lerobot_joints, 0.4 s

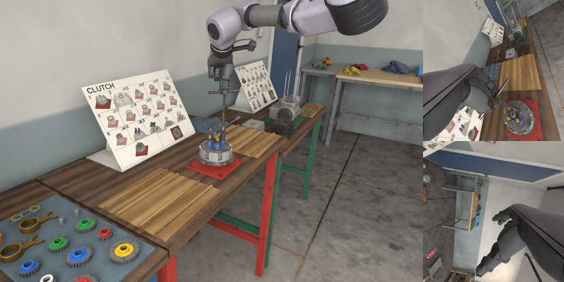R joints 72 -4 16 104 97 -152, 642 -365 507, -59 -67 -45, 68 -71 16, 96, tips 15 -12 123, 26 105 124, 5 106 125, -16 106 122, -40 102 103. L joints -7 42 99 66 -60 -43, 420 423 266, 0 1 -100, -75 66 0, 3, tips 16 -37 124, 21 -58 127, 5 -53 124, -12 -43 56, -28 -40 51. Torso joints 768. Base. Camera -246 1052 492, 69 -60 -40, -65 -76 2
{"right_j1.pos": 71.8, "right_j2.pos": -3.8, "right_j3.pos": 16.3, "right_j4.pos": 104.1, "right_j5.pos": 96.5, "right_j6.pos": -151.8, "right_grip.pos": 100, "right_thumb_x.pos": 15.0, "right_thumb_y.pos": -12.1, "right_thumb_z.pos": 123.1, "right_index_x.pos": 25.9, "right_index_y.pos": 105.4, "right_index_z.pos": 124.4, "right_middle_x.pos": 5.0, "right_middle_y.pos": 106.3, "right_middle_z.pos": 125.3, "right_ring_x.pos": -16.1, "right_ring_y.pos": 106.2, "right_ring_z.pos": 121.7, "right_little_x.pos": -39.7, "right_little_y.pos": 102.0, "right_little_z.pos": 103.2, "left_j1.pos": -7.4, "left_j2.pos": 42.5, "left_j3.pos": 98.6, "left_j4.pos": 65.6, "left_j5.pos": -59.8, "left_j6.pos": -42.7, "left_grip.pos": 3, "left_thumb_x.pos": 16.2, "left_thumb_y.pos": -37.5, "left_thumb_z.pos": 123.9, "left_index_x.pos": 21.4, "left_index_y.pos": -58.2, "left_index_z.pos": 126.5, "left_middle_x.pos": 5.0, "left_middle_y.pos": -53.2, "left_middle_z.pos": 124.3, "left_ring_x.pos": -11.8, "left_ring_y.pos": -43.3, "left_ring_z.pos": 55.7, "left_little_x.pos": -27.8, "left_little_y.pos": -40.2, "left_little_z.pos": 50.6, "t1.pos": 768.0, "forward.pos": 0.0, "left.pos": 0.0, "turn_left.pos": 0.0}

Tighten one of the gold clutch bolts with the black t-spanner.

{"right_j1.pos": 71.7, "right_j2.pos": -3.8, "right_j3.pos": 16.5, "right_j4.pos": 104.1, "right_j5.pos": 96.5, "right_j6.pos": -151.9, "right_grip.pos": 100, "right_thumb_x.pos": 15.0, "right_thumb_y.pos": -12.0, "right_thumb_z.pos": 123.1, "right_index_x.pos": 25.9, "right_index_y.pos": 105.4, "right_index_z.pos": 124.4, "right_middle_x.pos": 5.0, "right_middle_y.pos": 106.3, "right_middle_z.pos": 125.3, "right_ring_x.pos": -16.1, "right_ring_y.pos": 106.2, "right_ring_z.pos": 121.8, "right_little_x.pos": -39.7, "right_little_y.pos": 102.0, "right_little_z.pos": 103.2, "left_j1.pos": -12.5, "left_j2.pos": 39.3, "left_j3.pos": 103.9, "left_j4.pos": 47.8, "left_j5.pos": -52.3, "left_j6.pos": -16.9, "left_grip.pos": 7, "left_thumb_x.pos": 16.7, "left_thumb_y.pos": -35.4, "left_thumb_z.pos": 123.6, "left_index_x.pos": 21.5, "left_index_y.pos": -61.4, "left_index_z.pos": 126.7, "left_middle_x.pos": 5.0, "left_middle_y.pos": -55.6, "left_middle_z.pos": 124.5, "left_ring_x.pos": -11.7, "left_ring_y.pos": -43.4, "left_ring_z.pos": 55.7, "left_little_x.pos": -27.3, "left_little_y.pos": -39.5, "left_little_z.pos": 51.1, "t1.pos": 768.0, "forward.pos": 0.2, "left.pos": 0.0, "turn_left.pos": 0.0}
